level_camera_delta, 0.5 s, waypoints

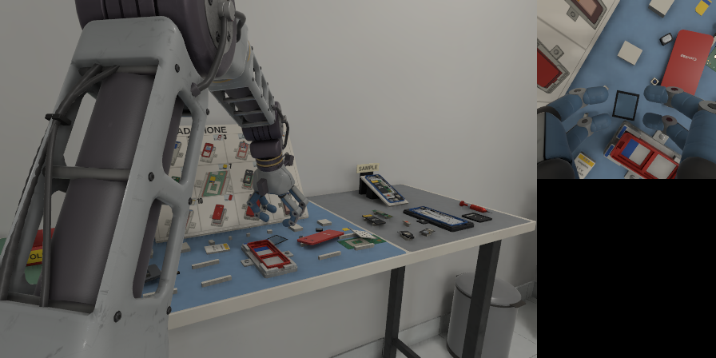R 27 272 732, 16 94 29, 85 2 -53, 38, tips 18 -27 131, 18 27 131, -18 27 131, -18 -27 131. Base. Camera 323, 0 23 97, 100 0 0

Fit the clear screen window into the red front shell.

R506510510498523497501t500500501i500500500m500500500r500500500 B500500500
